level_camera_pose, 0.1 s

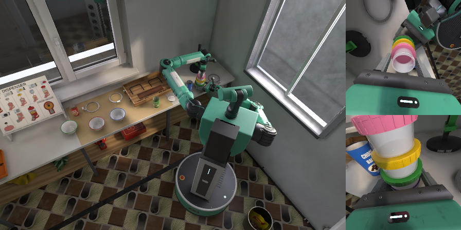R 307 1598 1550, -76 34 56, 60 1 80, 87. L 304 1456 1552, -1 100 0, -14 0 -99, 68. Base. Camera 1618, 3 80 60, 100 -3 0
R577899637424534556560501580087 L576864638499600500486500401068 B500500500

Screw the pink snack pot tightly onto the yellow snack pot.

R577900638424534556560501580081 L576864638499600500486500401050
